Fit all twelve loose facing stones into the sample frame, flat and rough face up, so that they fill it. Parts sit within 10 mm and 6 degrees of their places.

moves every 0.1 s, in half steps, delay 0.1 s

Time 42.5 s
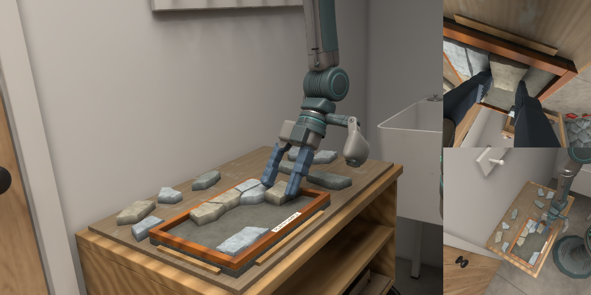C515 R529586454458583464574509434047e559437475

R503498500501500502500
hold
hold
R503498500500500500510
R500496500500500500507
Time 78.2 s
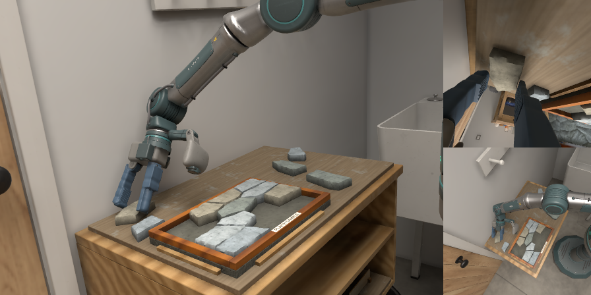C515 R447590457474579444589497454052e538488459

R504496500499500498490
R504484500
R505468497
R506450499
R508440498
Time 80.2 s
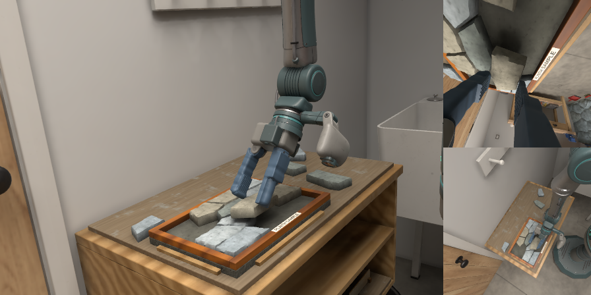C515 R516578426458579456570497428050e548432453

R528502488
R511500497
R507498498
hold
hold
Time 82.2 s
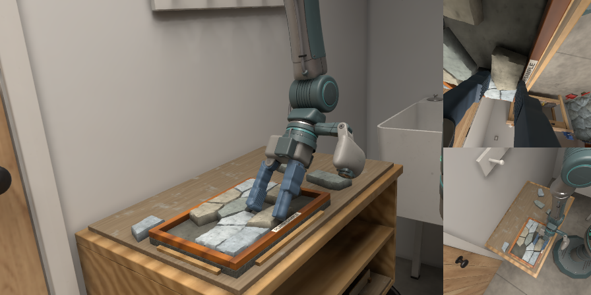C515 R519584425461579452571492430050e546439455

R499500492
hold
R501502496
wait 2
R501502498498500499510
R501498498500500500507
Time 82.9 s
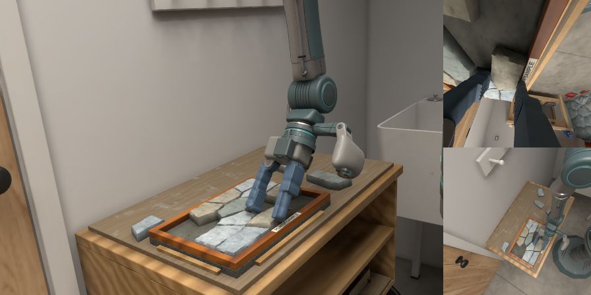C515 R519584424462579451571491430050e546439455

R501488498
R503474500
R505464504498502499500
R507464514498508499500
R507472538500522500500
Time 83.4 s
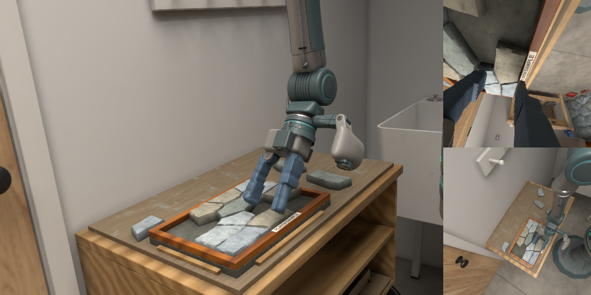C515 R519579425461579452569491428057e549433454

R509482567501538498500
R515492599501554498500
R520496622501568498500
R523498632504574497500
R522498635503576497500
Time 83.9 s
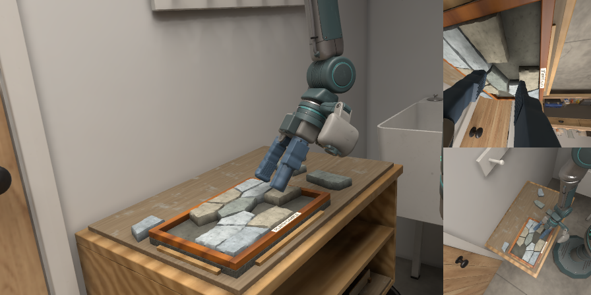C515 R523577450445580476528491404057e557430466

R522500638503578497500
R525502638502578498500
R526504639502578498500
R527508637501578496500
R527508635501578496500
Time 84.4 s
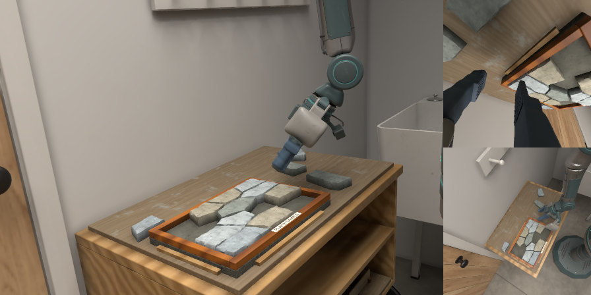C515 R528578485444582515462491408057e564430475

R526508630501576497500
R525508616501566497500
R521508593500554497500
R514506559501536499500
R507502528501520498500
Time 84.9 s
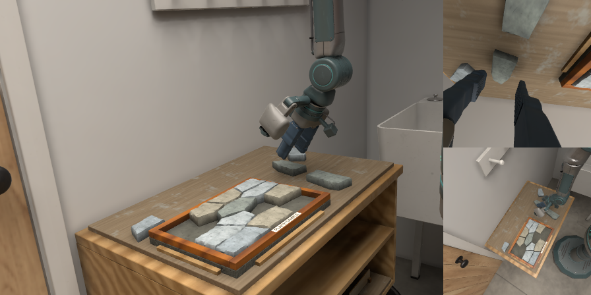C515 R534581511461583539421491439057e566432479

R502500508
R501498503
hold
hold
hold
hold
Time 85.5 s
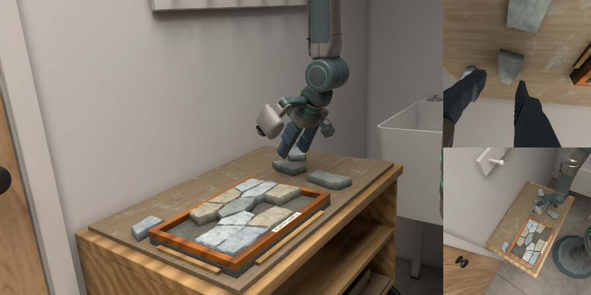C515 R534581512462583541419492442057e566433479

hold
R499498497
R499498494
hold
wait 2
R498508503
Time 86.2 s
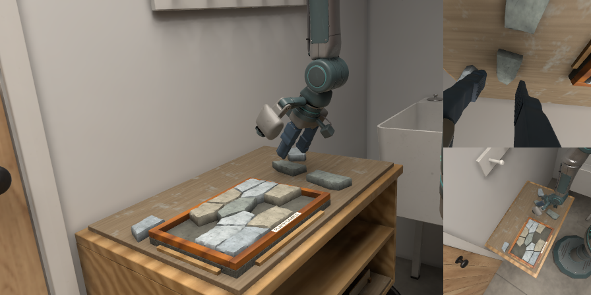C515 R534581512462583541419492441057e566433478

R495518508
R489528514
R488530516
R489528514
R494520510
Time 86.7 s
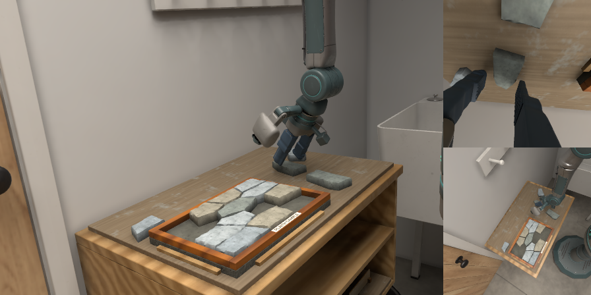C515 R531587515463583541419492442057e564438481

R498510506
R501504503502502501460
R502498501502502501460
R500498500500500500460
R501496498500500500460
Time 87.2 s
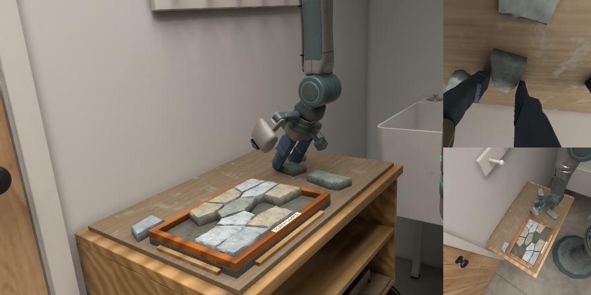C515 R531590516463583541419492442047e563442482

R501498498500500500490
R501498498500500500490
R501494498500500500490
R501482498
R501464498
R501450498
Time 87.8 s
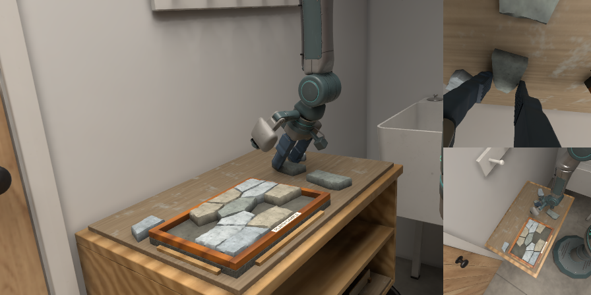C515 R531589516463583541419492442046e563441482

R500444496
R492446483500506500500
R480452468500514500500
R464468443500524500500
R450484421500532500500
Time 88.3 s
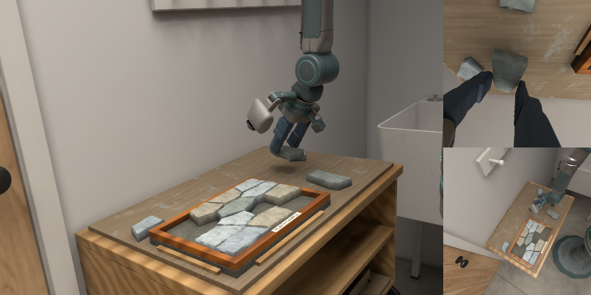C515 R528576513465583543415492448046e562428471

R441494403502538501500
R437496397502538501500
R439496396500538500500
R441498397498538499500
R439498398500536500500
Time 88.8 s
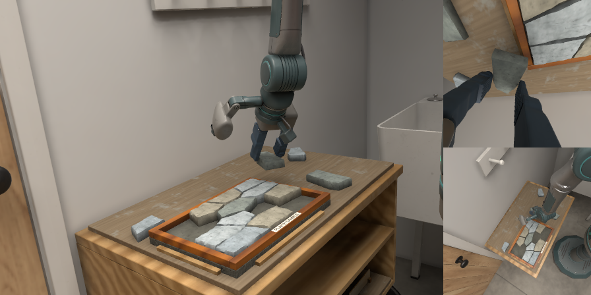C515 R513575488481583553403492477046e546430443

R439496399500536500500
R442498397500536500500
R442500397498538502500
R443504397498542502500
R442504398498548502500
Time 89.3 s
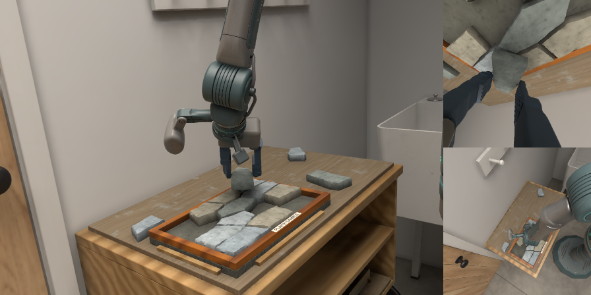C515 R497575462499583556401492510046e538437421

R445506397500556500500
R445508399498560501500
R454508409498556501500
R463506427498546501500
R479502454498530501500
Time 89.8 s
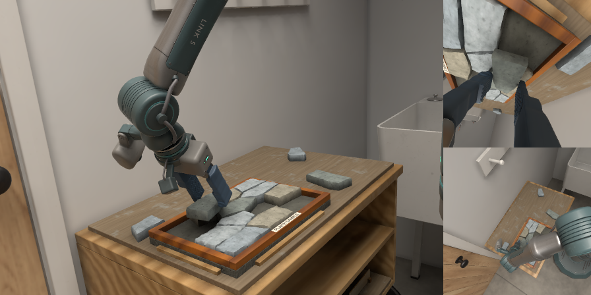C515 R482578437525583550416493554046e531456409

R491500479501514502500
R499498496501506502500
hold
hold
hold
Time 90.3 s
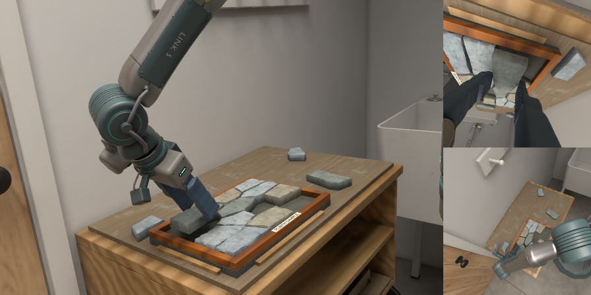C515 R480578433530583548423492563046e530460408

hold
R503496500
hold
R504496502
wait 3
R504502502
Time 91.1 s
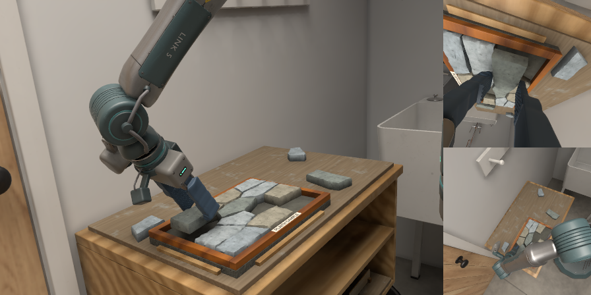C515 R480578433530583548422492563046e530460408

R506510500500498500500
R506514500
R506510500
R507504505
R510502508497500500500
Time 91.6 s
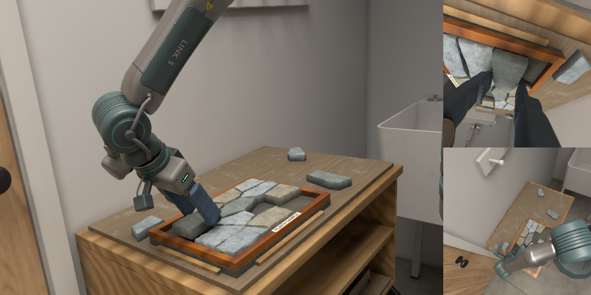C515 R481582433530582548422492562046e530462408

R508502506496500498500
R505506503495500494500
R501510502489500488500
R500512500487500485500
R500510500487500485500
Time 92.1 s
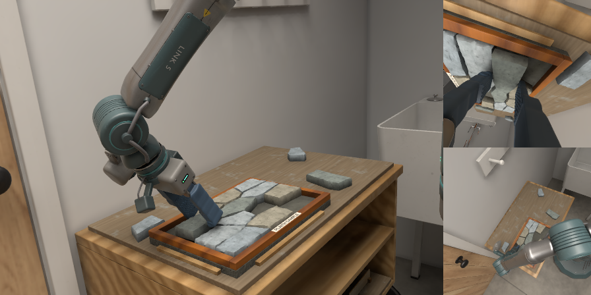C515 R481584434536583542422502562046e529467411

R503506498491500489500
R503502498495500494500
hold
hold
hold
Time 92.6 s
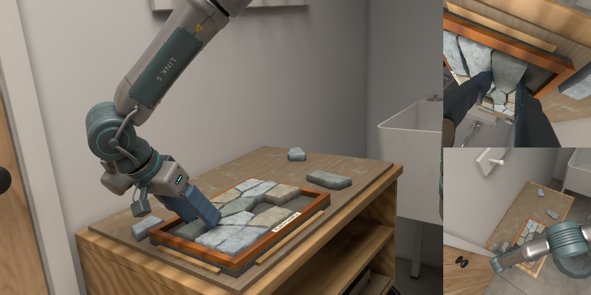C515 R481586434541583539422509562046e528472412

hold
R503498501500500500510
R503494501500500500507
R503482501
R504468502
R506460505
R511460512500498500507
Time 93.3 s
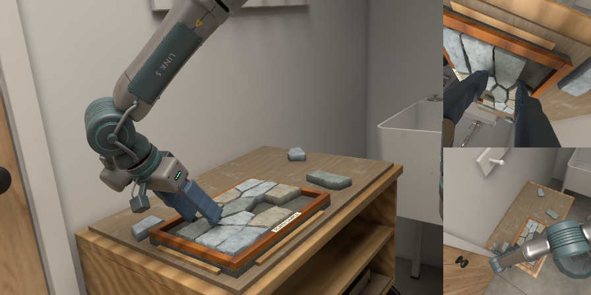C515 R481582434541583539422509562053e529467412

R524468535501492502500
R539478560501484502500
R557488592502476503500
R565494612505470504500
R571496621506466506500
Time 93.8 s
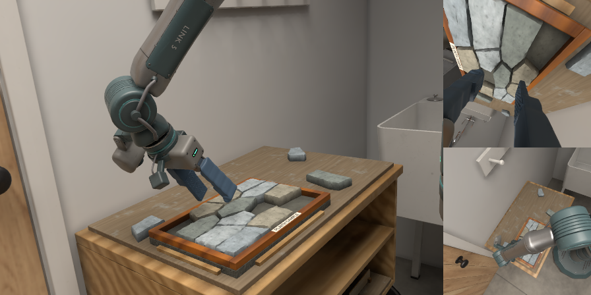C515 R489577449534583545415507552060e533451420

R571496623506464508500
R572496623503466507500
R574498621502470506500
R573496621504474505500
R575498622504476505500
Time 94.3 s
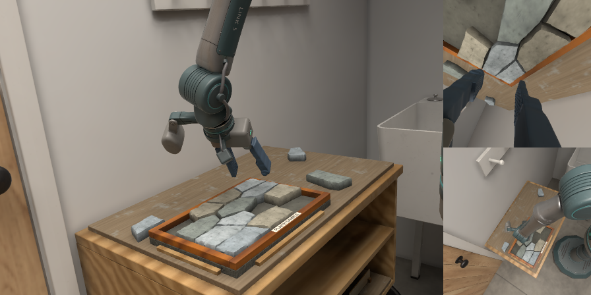C515 R507577480515583554403501525060e540437438

R574498622503478505500
R575502622503478505500
R573502622503478506500
R573506621503480504500
R573508621502480504500
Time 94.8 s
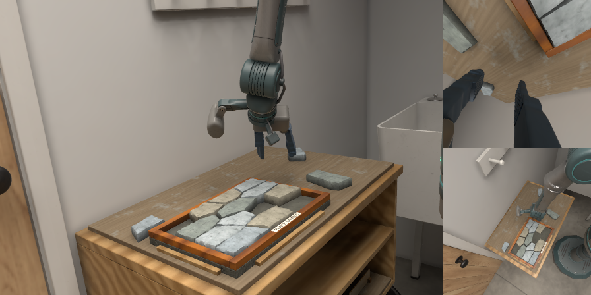C515 R525578510500582557400496505060e552434462

R573512617502480504500
R565510603502482504500
R551508583502484504500
R531504550
R515502524500496502500
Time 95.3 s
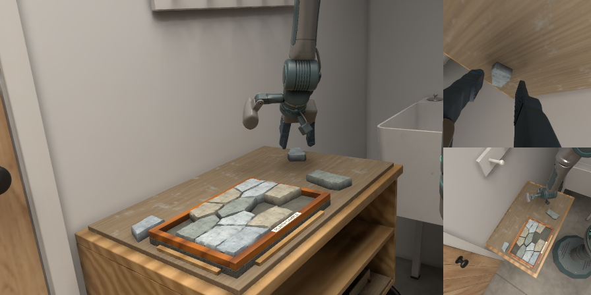C515 R541581536488582556401492490060e567436482

R504498506500498500500
R502498502
hold
hold
hold
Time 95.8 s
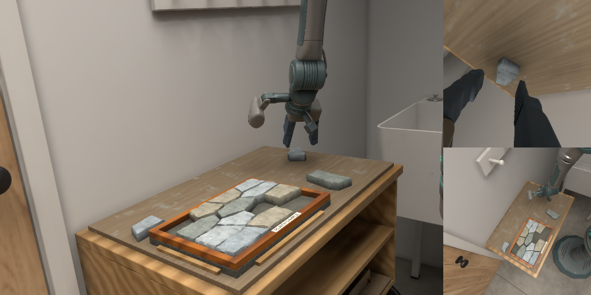C515 R542581538487582556401492489060e568437483

hold
hold
R500498496
R498498494
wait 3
R500508504
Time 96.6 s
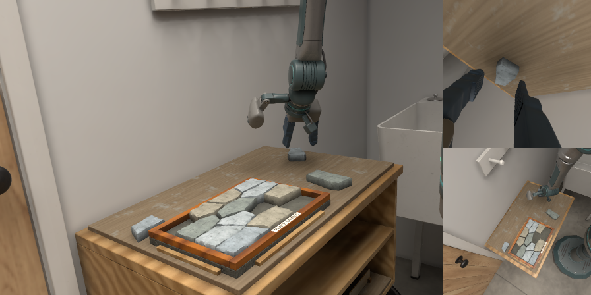C515 R541581538487582556401492489060e567437483

R499518510
R497530516
R495530520
R499528518
R499518514
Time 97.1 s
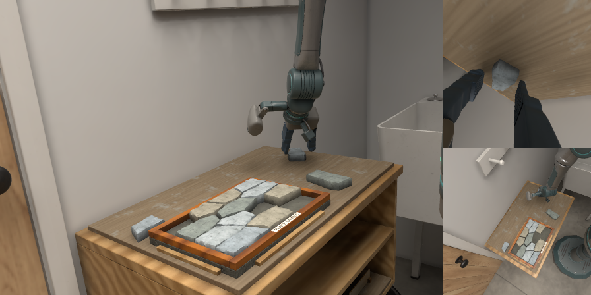C515 R541588542488582556401492489060e566444486

R502510508
R504502502502500502460
R504500498502500500460
R502498498500500500460
R500498498500500500460
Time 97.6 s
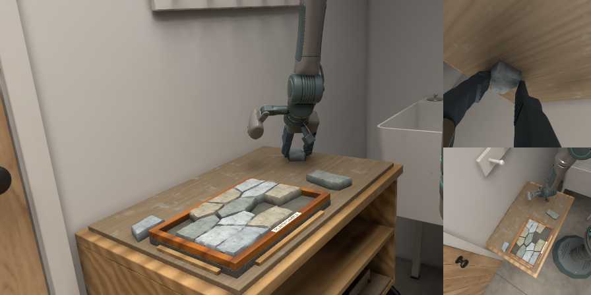C515 R541590543487582556401492489049e567446487

R500496498500500500490
R502482498500500500490
R502466498500500500490
R502450496
R500442494500498500500
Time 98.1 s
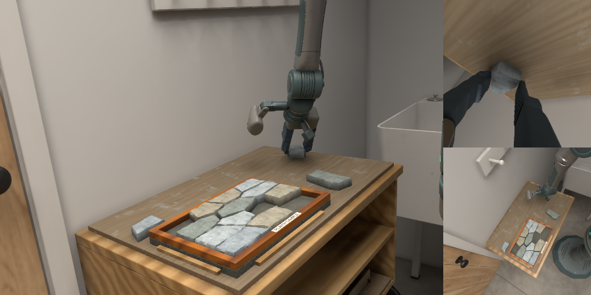C515 R541585543487582556401492489049e568441486

R495444482500490500500
R492452468502480500500
R484470439502464500500
R479484417500448500500
R474494401500434500500
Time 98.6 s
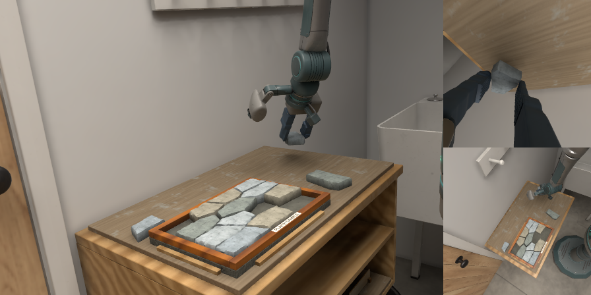C515 R538575533474581552406492466049e571431482

R473498394500426500500
R473498388498420499500
R474498386498416499500
R475498386500414500500
R475500385499414501500
